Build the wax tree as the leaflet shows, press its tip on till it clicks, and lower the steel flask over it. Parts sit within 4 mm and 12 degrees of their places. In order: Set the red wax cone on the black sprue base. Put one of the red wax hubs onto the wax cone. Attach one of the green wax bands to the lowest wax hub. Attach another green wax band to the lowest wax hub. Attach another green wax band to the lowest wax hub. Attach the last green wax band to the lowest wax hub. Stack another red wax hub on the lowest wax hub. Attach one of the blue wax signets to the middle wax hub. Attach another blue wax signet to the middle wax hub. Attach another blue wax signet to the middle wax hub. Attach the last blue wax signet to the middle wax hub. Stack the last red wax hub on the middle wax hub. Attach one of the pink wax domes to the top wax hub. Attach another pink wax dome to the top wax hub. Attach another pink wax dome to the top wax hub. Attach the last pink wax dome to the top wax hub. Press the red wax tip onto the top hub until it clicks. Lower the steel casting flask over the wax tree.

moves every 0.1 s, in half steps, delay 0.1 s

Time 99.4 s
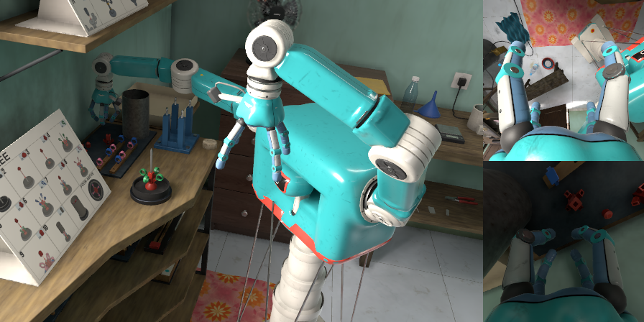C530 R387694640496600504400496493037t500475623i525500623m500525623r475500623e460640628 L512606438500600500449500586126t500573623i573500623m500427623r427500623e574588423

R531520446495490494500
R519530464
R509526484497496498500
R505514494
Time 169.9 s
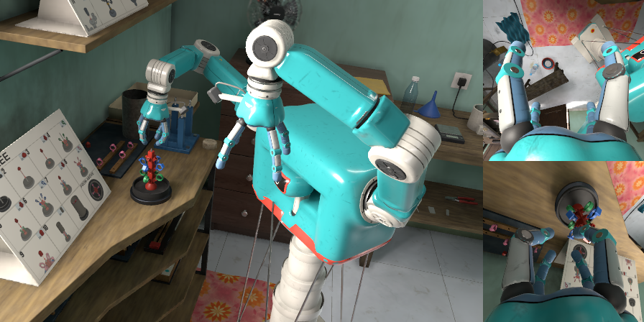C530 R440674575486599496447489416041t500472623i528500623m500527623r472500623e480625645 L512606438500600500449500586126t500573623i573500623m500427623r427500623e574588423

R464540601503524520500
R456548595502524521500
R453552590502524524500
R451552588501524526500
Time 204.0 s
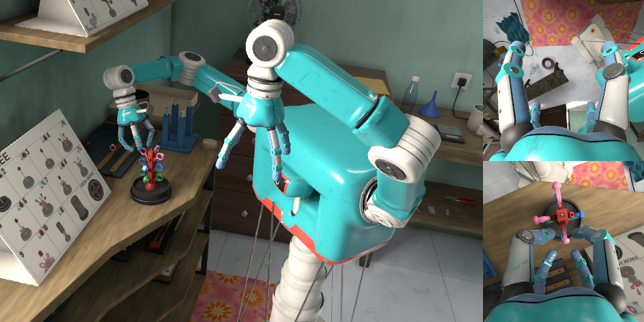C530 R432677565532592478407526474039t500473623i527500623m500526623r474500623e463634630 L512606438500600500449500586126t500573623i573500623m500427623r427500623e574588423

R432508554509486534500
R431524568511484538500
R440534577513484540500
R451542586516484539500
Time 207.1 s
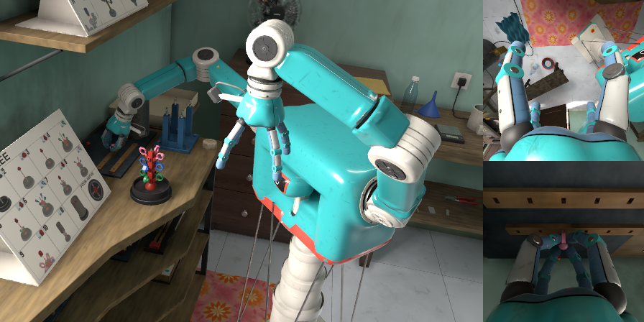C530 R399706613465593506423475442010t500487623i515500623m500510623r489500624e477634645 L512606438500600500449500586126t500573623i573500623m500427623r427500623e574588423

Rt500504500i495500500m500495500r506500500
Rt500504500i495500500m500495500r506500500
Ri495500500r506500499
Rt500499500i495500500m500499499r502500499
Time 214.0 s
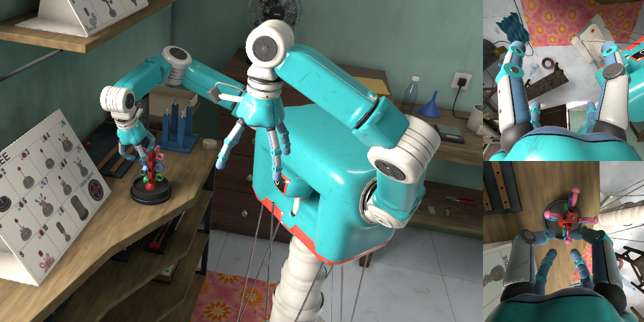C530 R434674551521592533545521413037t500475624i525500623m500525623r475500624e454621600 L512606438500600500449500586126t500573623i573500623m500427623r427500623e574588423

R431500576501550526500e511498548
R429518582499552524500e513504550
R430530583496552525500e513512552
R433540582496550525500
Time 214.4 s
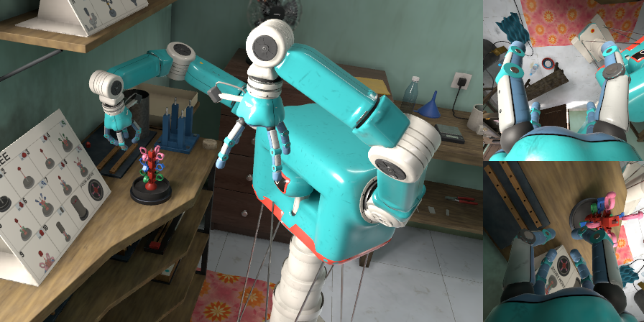C530 R419676568515595526504526404037t500474624i525500623m500525623r475500624e457622611 L512606438500600500449500586126t500573623i573500623m500427623r427500623e574588423

R436542582495548524500
R436542582494548521500
R433540582493546520500
R434542581490544520500
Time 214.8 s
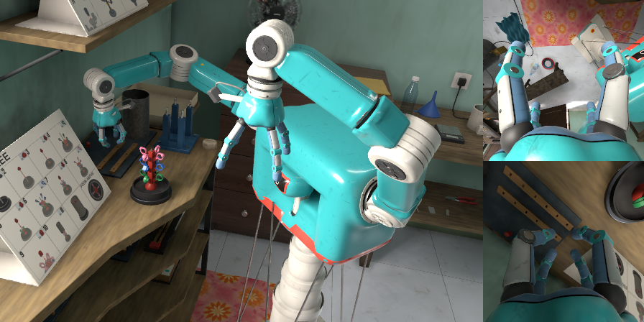C530 R404686586507598519465520409037t500474624i525500623m500525623r475500624e458627619 L512606438500600500449500586126t500573623i573500623m500427623r427500623e574588423

R436542582488546519500e501520516
R434540581490548517500
R433538582490548517500
R436540579488548516500
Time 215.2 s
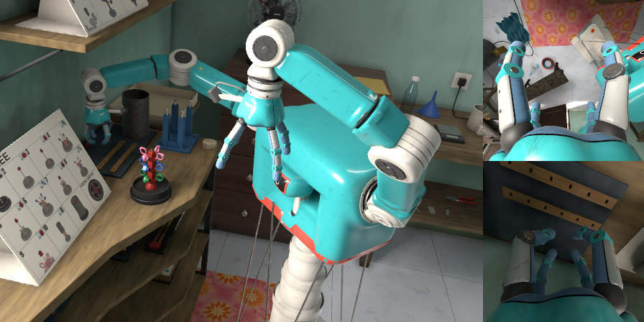C530 R389695604499600510433507426037t500474624i525500623m500525623r475500624e457633620 L512606438500600500449500586126t500573623i573500623m500427623r427500623e574588423

R444534571488542513500
R455528556490532510500
R472524537494522505500
R486518519498512503500
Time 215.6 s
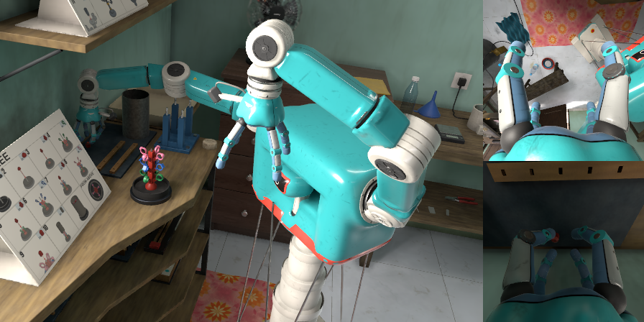C530 R377703618493600503414495449037t500474624i525500623m500525623r475500624e453643614 L512606438500600500449500586126t500573623i573500623m500427623r427500623e574588423

R494508508
R500500503
hold
hold
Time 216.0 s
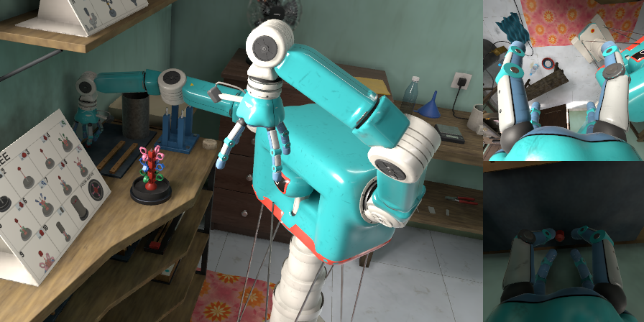C530 R376705620492600503413494452037t500474624i525500623m500525623r475500624e453645614 L512606438500600500449500586126t500573623i573500623m500427623r427500623e574588423

hold
hold
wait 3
R500496500
hold
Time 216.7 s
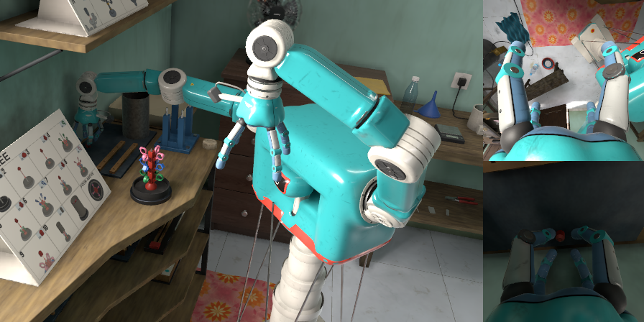C530 R376705620492600503413494452037t500474624i525500623m500525623r475500624e453645614 L512606438500600500449500586126t500573623i573500623m500427623r427500623e574588423

hold
R500496500
hold
R502498501t500506500i496500500m500495500r506500500
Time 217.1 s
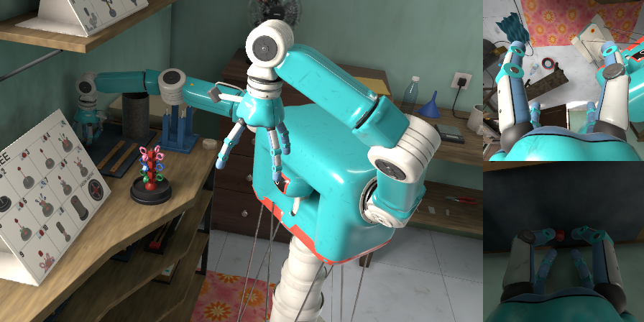C530 R376705619492600503413494452037t500474624i525500623m500525623r475500624e452645613 L512606438500600500449500586126t500573623i573500623m500427623r427500623e574588423

R504508508i495500500
R505518514t500506500i495500500m500494500r507500500
R503522510t500506500i495500500m500494500r507500500
R500520503t500506500i495500500m500494500r507500500
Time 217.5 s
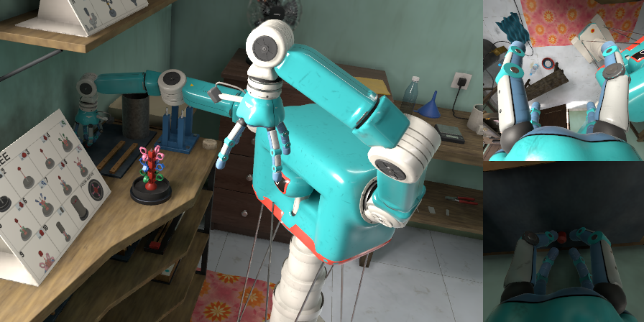C530 R376708621492600503413494452026t500481624i521500623m500520623r481500624e453647614 L512606438500600500449500586126t500573623i573500623m500427623r427500623e574588423

R502512501t500506500i495500500m500494500r507500500
Rt500506499i494500499m500494499r507500499
Rt500506500i494500500m500494500r507500499
Rt500501500i495500500m500499500r503500499
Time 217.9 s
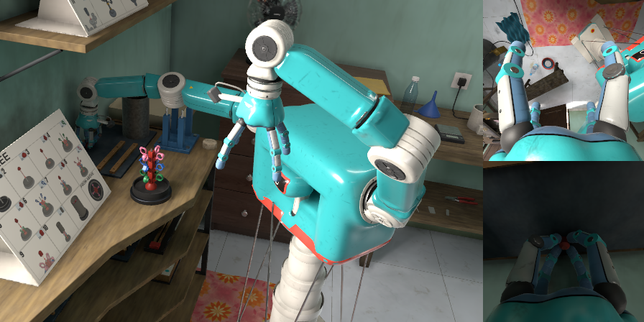C530 R376710621492600503413494452014t500487624i516500623m500515624r488500624e452648613 L512606438500600500449500586126t500573623i573500623m500427623r427500623e574588423

Rt500504498i495500498m500494497r506500497
Rt500507496i491500495m500489494r511500494
Rt500507496m500490495
Rr509500495
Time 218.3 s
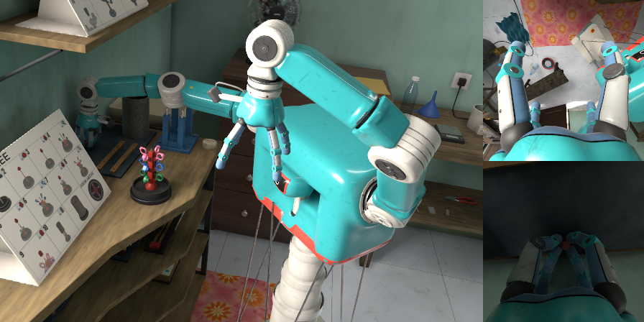C530 R376710621492600503413494452012t500488624i514500624m500513624r489500624e453648613 L512606438500600500449500586126t500573623i573500623m500427623r427500623e574588423

Ri491500495
hold
hold
R504486498
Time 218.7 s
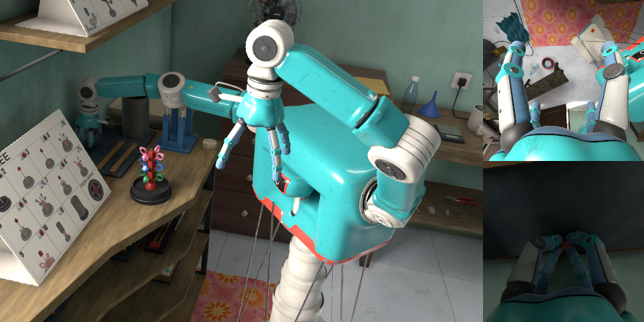C530 R376710621492600503413494452011t500489623i514500623m500513623r489500623e453648613 L512606438500600500449500586126t500573623i573500623m500427623r427500623e574588423

R509474492500496500500
R526466479500488500500e522452541
R541464466501480498500e530442550
R558458453500472497500
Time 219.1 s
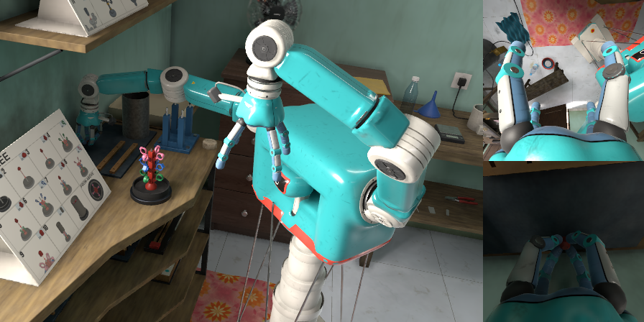C530 R380705618492600503416495446011t500489623i514500623m500513623r489500623e457639621 L512606438500600500449500586126t500573623i573500623m500427623r427500623e574588423

R571450438500464497500
R579444432501462496500
R583444430501460496500
R583442430501458496500
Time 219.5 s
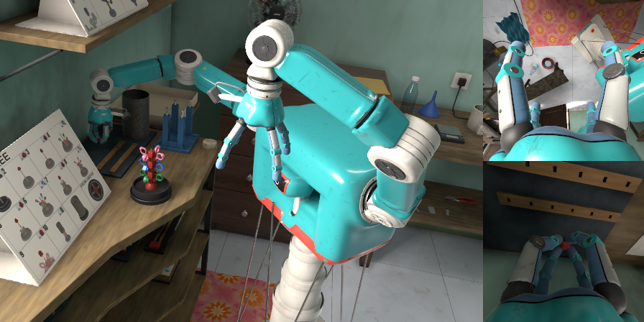C530 R393696606493600501430496429011t500489623i514500623m500513623r489500623e464631630 L512606438500600500449500586126t500573623i573500623m500427623r427500623e574588423

R580440433501460496500
R579442432501460496500
R580444427501458496500
R580448427498458496500e507478498
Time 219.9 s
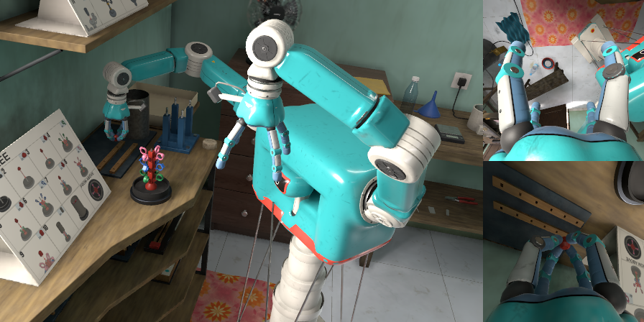C530 R413683588496600500459499409011t500489623i514500623m500513623r489500623e470626635 L512606438500600500449500586126t500573623i573500623m500427623r427500623e574588423

R581452426498460496500
R581452426498460496500
R579454424498460496500
R572460431500464497500
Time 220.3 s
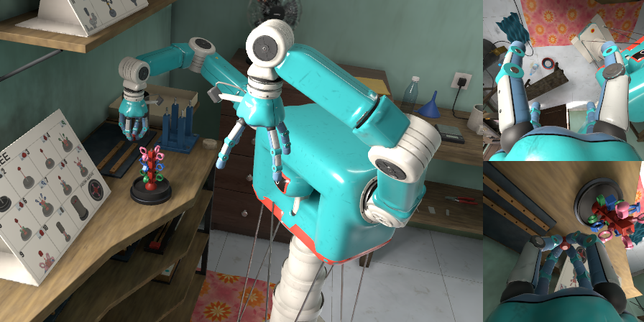C530 R430672571498600498489498401011t500489623i514500623m500513623r489500623e470622633 L512606438500600500449500586126t500573623i573500623m500427623r427500623e574588423

R563466442500470497500
R546478459500478497500
R526492475498486499500
R514498488
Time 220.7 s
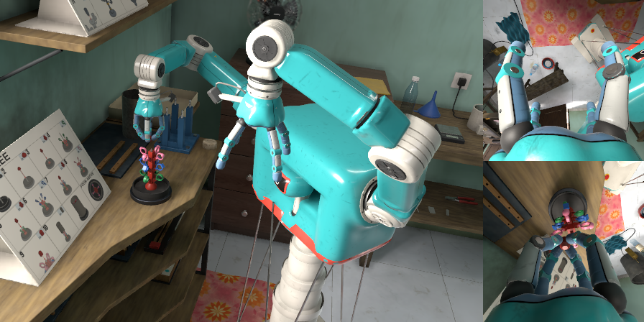C530 R442667560500600498509498400011t500489623i514500623m500513623r489500623e467619628 L512606438500600500449500586126t500573623i573500623m500427623r427500623e574588423

R506498495498498499500m501491495r508500496
hold
hold
R500498503
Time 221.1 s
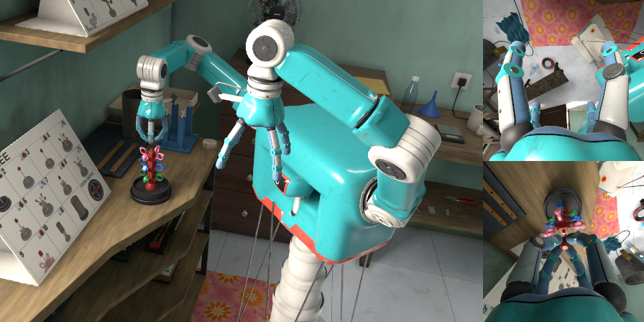C530 R443667559500600497511497401011t500489623i514500623m500513623r489500623e467619628 L512606438500600500449500586126t500573623i573500623m500427623r427500623e574588423

hold
hold
R502498501
R502506501502500501500
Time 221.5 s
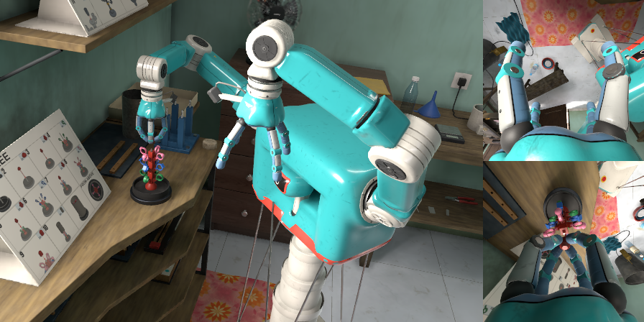C530 R443667559500600497511497401011t500489623i514500623m500513623r489500623e467619628 L512606438500600500449500586126t500573623i573500623m500427623r427500623e574588423

R500514503
R500516503
R502516501
hold
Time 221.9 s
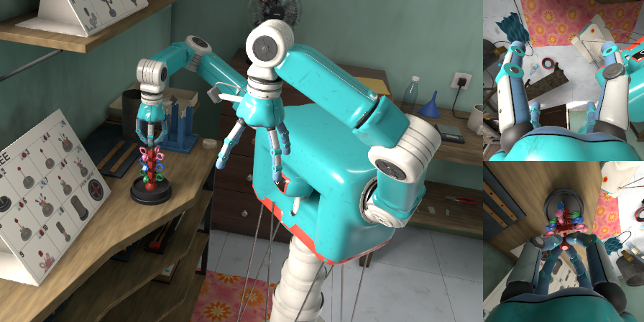C530 R443670559500600498511498401011t500489623i514500623m500513623r489500623e467620629 L512606438500600500449500586126t500573623i573500623m500427623r427500623e574588423

hold
R500498500
Rm501491496r507501497
hold
